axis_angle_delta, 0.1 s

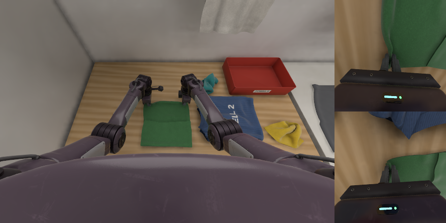R 580 -112 16, -5 0 -100, -100 0 5, 7. L 575 122 16, -4 -1 -100, -100 0 4, 8. Base. Head 0 62. Camera 119 0 767, 47 0 -88, 0 -100 0

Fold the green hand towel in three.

right position: -0.4 -0.1 -0.2; rotation: -0.39 0.91 -0.17 0.3; gripper: 0.6
left position: -0.3 0.1 -0.1; rotation: 0.45 0.89 0.00 0.4; gripper: 0.8
base: 0.0 0.0 0.0
head: 0.0 -0.2
